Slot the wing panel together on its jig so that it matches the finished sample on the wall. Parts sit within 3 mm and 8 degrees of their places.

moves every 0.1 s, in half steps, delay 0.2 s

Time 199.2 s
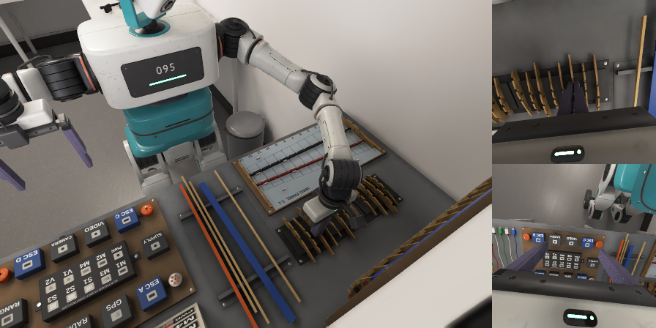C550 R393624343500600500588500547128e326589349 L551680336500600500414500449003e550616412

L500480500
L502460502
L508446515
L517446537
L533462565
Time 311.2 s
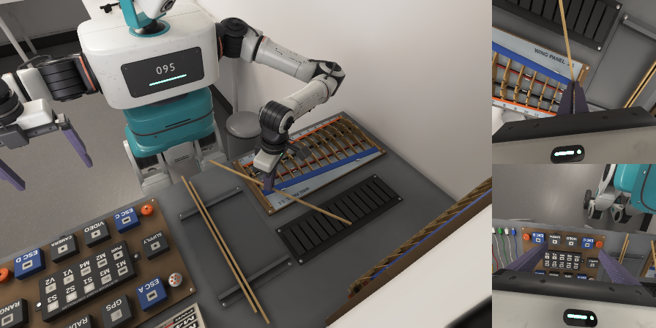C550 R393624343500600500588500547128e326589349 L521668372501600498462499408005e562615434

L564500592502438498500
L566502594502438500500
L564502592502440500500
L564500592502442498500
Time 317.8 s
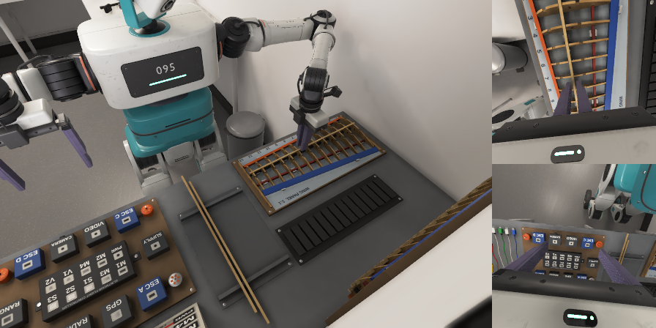C550 R393624343500600500588500547128e326589349 L547671411503600501547499412013e563603483

L417498416500550502500e515548375
L410500409500552500500e505546359
L408500409500554500500e491540357
L406500408500554502500e477532360
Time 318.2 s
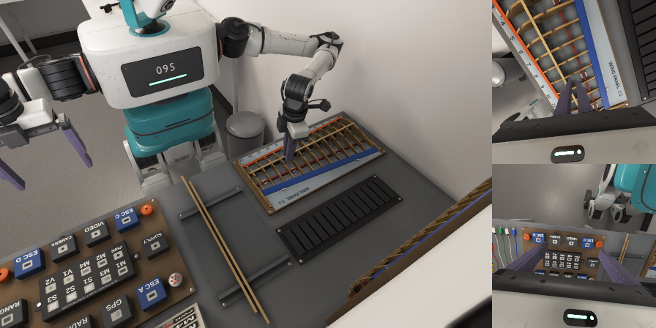C550 R393624343500600500588500547128e326589349 L530670394503600500514500401013e566613458

L406500408500554502500e468512366
L406500408500554502500e459492371
L406500406498554502500e448490380
L406500406498554502500
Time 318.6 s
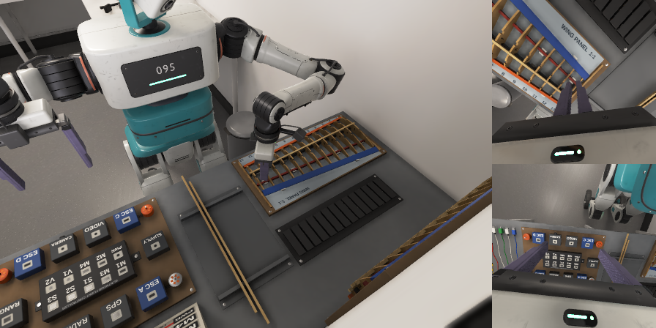C550 R393624343500600500588500547128e326589349 L510670374502600501473501404013e559616427

L406500408498554502500
L406502408500554502500
L408500409499552504500
L415502414497548504500
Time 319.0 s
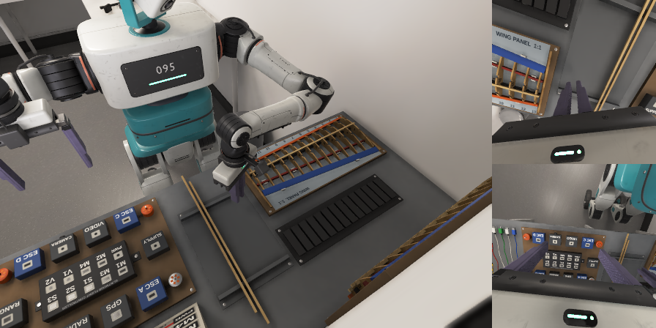C550 R393624343500600500588500547128e326589349 L489670354501600501437501422013e543615403

L426506423498544502500
L447514446498532502500
L470520468496518501500
L488516486
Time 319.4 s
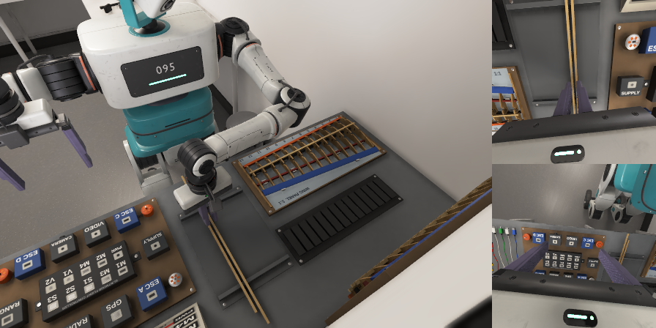C550 R393624343500600500588500547128e326589349 L473672338501600501416501446013e526613390

L499506496
hold
hold
L500506498
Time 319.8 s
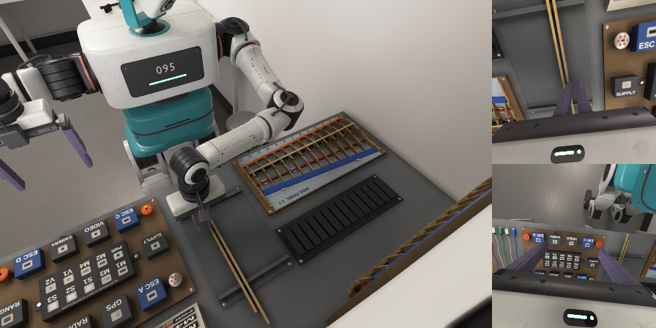C550 R393624343500600500588500547128e326589349 L472674336500600500414500449013e525614390

L500514498
L500516498
L500514500
L500510500
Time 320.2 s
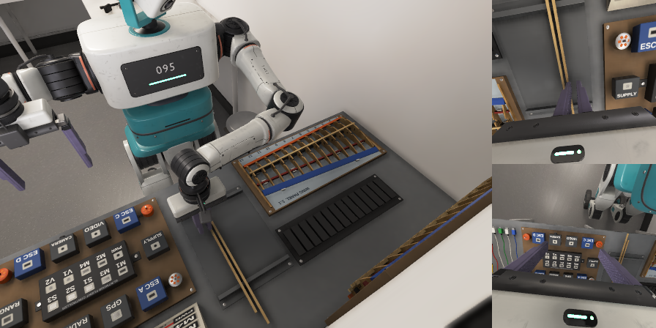C550 R393624343500600500588500547128e326589349 L472676336500600499414500448013e524615390

L500508500
hold
hold
L494500497
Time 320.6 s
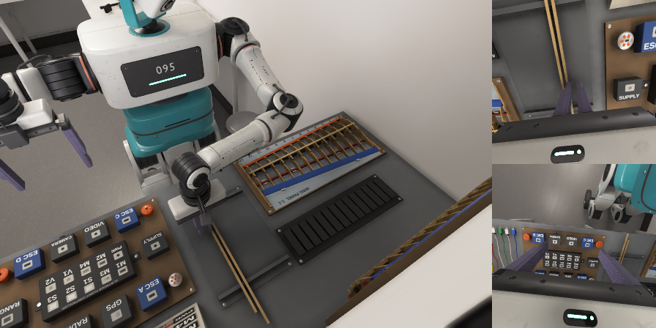C550 R393624343500600500588500547128e326589349 L472677336500600499414500448013e524615390

L491500495
L487500492
L487500492
L491500495
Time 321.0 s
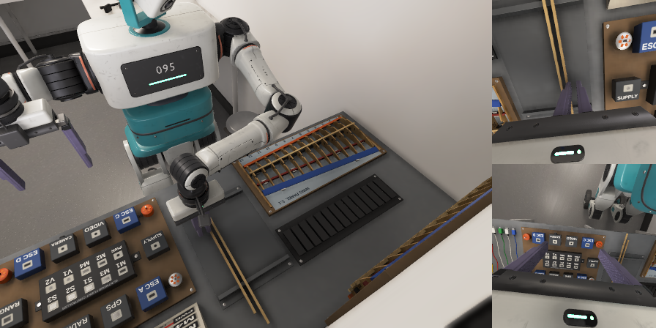C550 R393624343500600500588500547128e326589349 L470677335500600500414500448013e523615389

L494498497
L496494497
L500490500
L513488508
